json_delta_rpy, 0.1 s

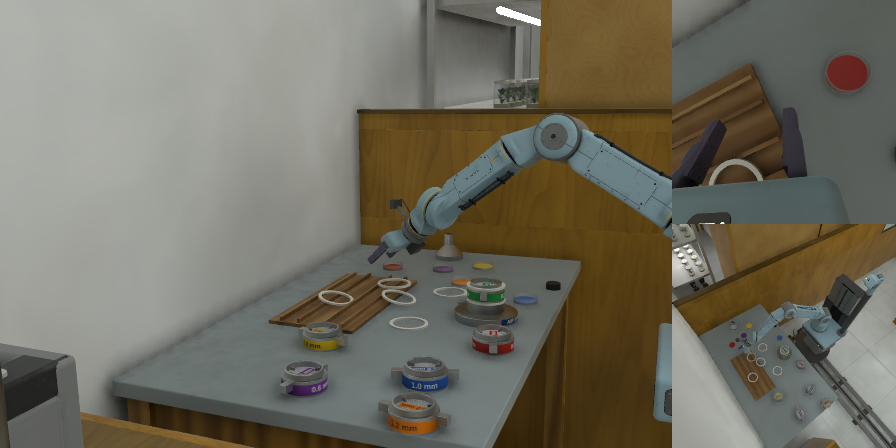R 809 -187 67, 71 -23 -67, -30 -95 0, 64. Base. Camera 182 1540 505, 40 -90 -19, -91 -40 -2

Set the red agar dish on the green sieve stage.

{"arm": {"position": {"x": 3.6, "y": -20.7, "z": -0.5}, "rotation": {"roll": 0.3, "pitch": 0.7, "yaw": 1.1}}}
